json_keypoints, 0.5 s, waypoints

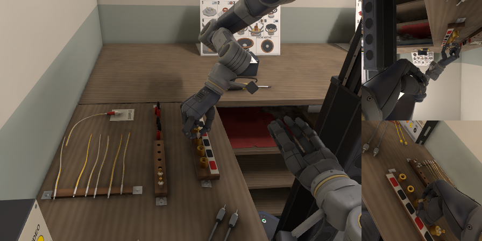R 319 -43 36, 4 4 -100, 90 43 5, 2, tips 18 34 106, 19 57 108, 7 45 64, -10 42 57, -21 42 52. L 210 148 193, 34 -82 46, 48 57 66, 0, tips 15 -42 123, 21 -51 125, 4 -49 124, -12 -51 122, -27 -53 109. Base. Camera 466 542 493, -14 -82 -56, -99 15 3
{"right": {"points": [314.4, -47.4, 155.8, 309.2, -47.6, 35.4, 328.8, -38.3, 36.5], "thumb": [18.3, 33.9, 106.3], "index": [18.8, 56.6, 108.1], "middle": [6.7, 44.7, 63.8], "ring": [-10.3, 42.3, 56.8], "little": [-21.5, 41.6, 51.9]}, "left": {"points": [169.4, 246.2, 137.9, 214.6, 153.6, 200.1, 205.0, 142.1, 186.8], "thumb": [14.7, -41.5, 123.3], "index": [21.1, -51.4, 125.3], "middle": [4.5, -49.4, 124.5], "ring": [-12.3, -51.1, 121.7], "little": [-27.4, -52.9, 109.4]}, "base": [0.0, 0.0, 0.000]}

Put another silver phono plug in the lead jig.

{"right": {"points": [304.6, -47.4, 155.3, 307.2, -46.9, 34.9, 325.6, -38.2, 37.1], "thumb": [18.6, 37.6, 104.6], "index": [19.5, 52.5, 106.1], "middle": [6.7, 44.7, 63.9], "ring": [-10.4, 42.2, 56.4], "little": [-21.4, 41.2, 51.5]}, "left": {"points": [169.8, 247.0, 137.6, 215.0, 154.4, 199.8, 205.4, 142.9, 186.5], "thumb": [15.4, -43.4, 122.8], "index": [21.4, -48.8, 124.8], "middle": [4.5, -49.2, 124.4], "ring": [-12.3, -51.3, 121.7], "little": [-27.1, -53.0, 109.3]}, "base": [0.1, 0.0, 0.000]}
